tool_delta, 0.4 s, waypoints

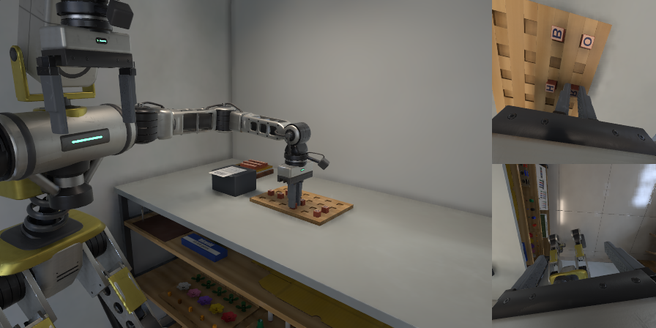R -215 60 490, 0 100 0, -45 0 -89, 110. L 145 365 948, 0 100 1, -71 0 -71, 15. Base. Camera 396, 0 25 97, 100 0 0

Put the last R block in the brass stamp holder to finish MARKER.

R500500500 L491496458500500492485 B500500500
